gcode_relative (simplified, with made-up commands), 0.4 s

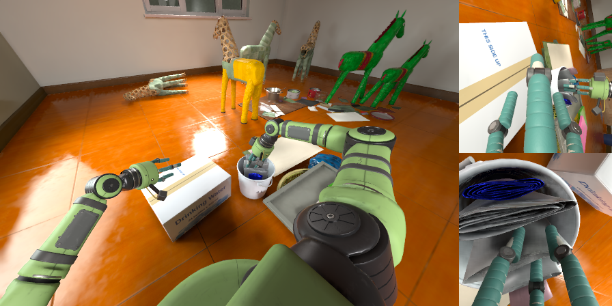R 432 -507 184, 26 16 -95, 39 88 26, 30. L 585 -192 275, 27 -86 -44, 13 -42 90, 57. Head -43 39. Camera 112 -58 702, 56 -53 -63, -68 -73 0

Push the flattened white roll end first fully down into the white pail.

T1 G91 G1 X0.4 Y0.1 Z-1.9 A0.2 B0.0 C-0.1 S40.1
